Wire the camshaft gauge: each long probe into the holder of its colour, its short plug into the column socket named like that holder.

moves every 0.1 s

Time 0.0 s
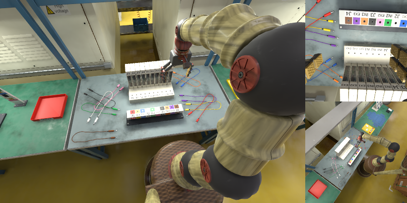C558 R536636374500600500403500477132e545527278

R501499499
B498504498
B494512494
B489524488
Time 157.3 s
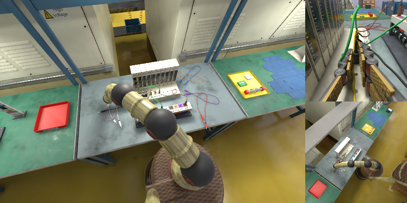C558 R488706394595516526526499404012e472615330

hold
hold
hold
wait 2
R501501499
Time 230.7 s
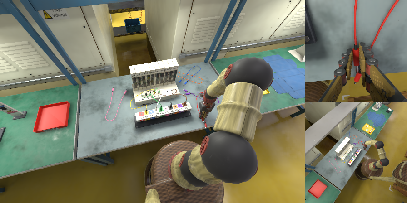C558 R599723352510599488598493521012e570565311

hold
hold
hold
R500495499
R500491499
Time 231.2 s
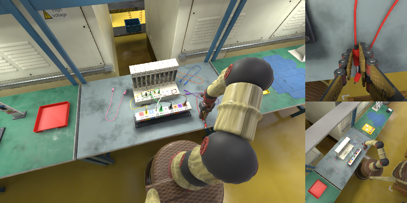C558 R599722352510599489598493521012e570565310

R500482499
R499473498
R500462500499501500500
R500455501497503500500
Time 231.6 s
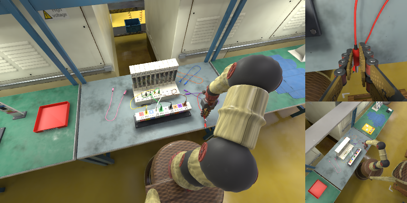C558 R600711352510599488598493520012e568559305

R500446503496504500500
R500438503495504500500
R500433503496504501500
R500432503496505501500
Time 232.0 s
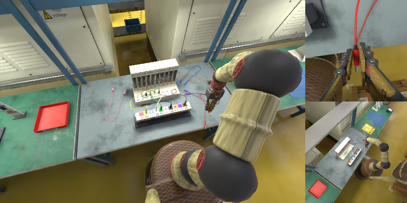C558 R600687353509598483599494515012e563549296

R500433504497505501500
R500433506498504501500
R500433508499504501500
R501433509500504501500
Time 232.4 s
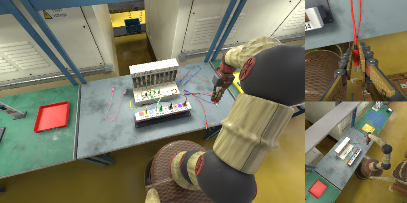C558 R600660357507598481599495509012e559540288

R502434510500504501500
R502434511501504501500
R502434511502503501500
R502433511502503501500
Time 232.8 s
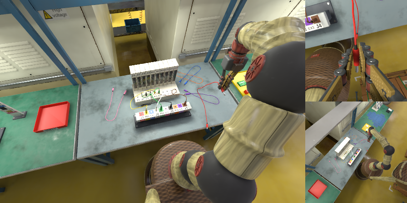C558 R601634361505598483600496504012e557535282

R501433510503503501500
R501434510503503501500
R501436510504502501500
R501438509504502501500
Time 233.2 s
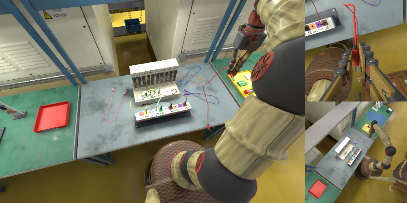C558 R601612365503599487600497501012e556531280

R501443507505502501500
R501448505505502501500
R500455503505501501500
R500460501505501500500
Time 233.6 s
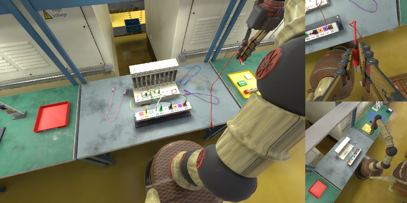C558 R602589368501600494600499498012e556529278

R499462500505501500500
R499462499506502500500
R499463499506502500500
R499464499506501500500
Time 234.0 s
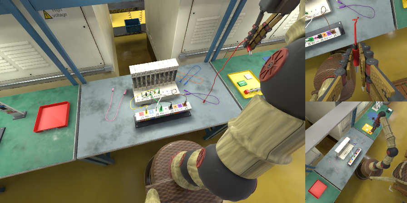C558 R602576368501600501600499496012e555528276

R499466499505501500500
R499469499505501501500
R499476499504501501500
R499483498503500500500
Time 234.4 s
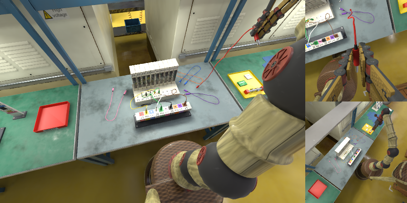C558 R602563369501600508600500495012e555527275

R499492498
R499496498
Re503508506
hold
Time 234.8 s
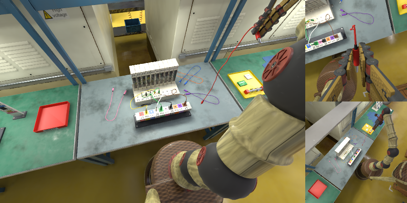C558 R602562368501600509600500495012e555527275

Re503507505
hold
hold
hold
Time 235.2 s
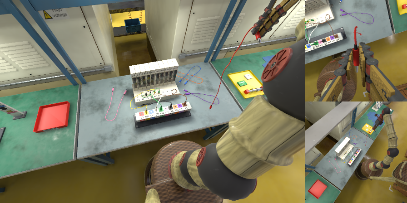C558 R602562368501600509600500495012e555527275

hold
hold
hold
hold
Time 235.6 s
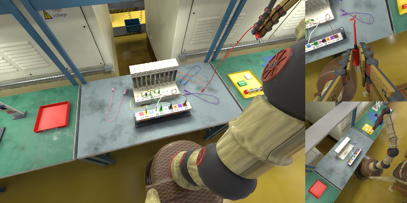C558 R602562368501600509600500495012e555527275

hold
hold
hold
hold
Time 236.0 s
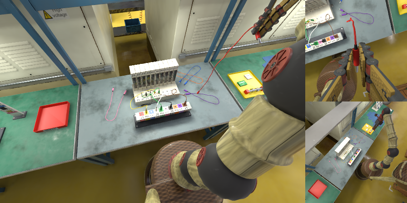C558 R602562368501600509600500495012e555527275

hold
hold
hold
hold
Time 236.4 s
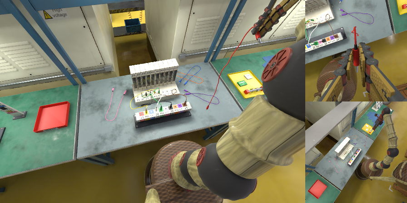C558 R602562368501600509600500495012e555527275

hold
hold
hold
hold
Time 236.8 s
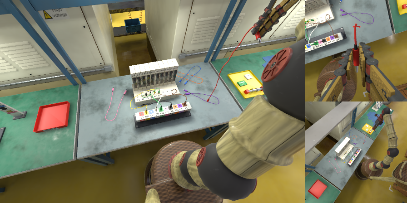C558 R602562368501600509600500495012e555527275

hold
hold
hold
hold
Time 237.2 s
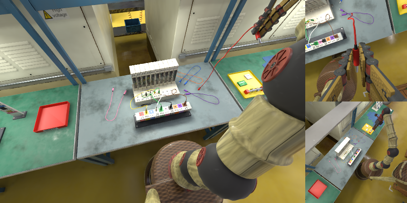C558 R602562368501600509600500495012e555527275

hold
hold
hold
hold
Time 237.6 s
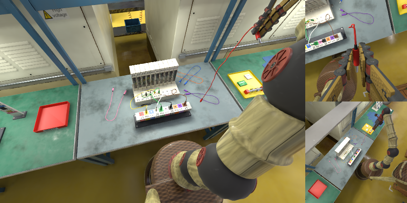C558 R602562368501600509600500495012e555527275

hold
hold
hold
hold
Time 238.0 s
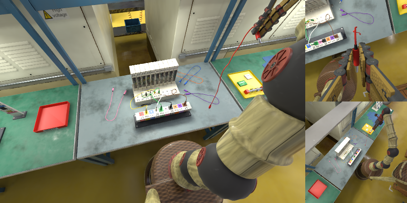C558 R602562368501600509600500495012e555527275

hold
hold
hold
hold
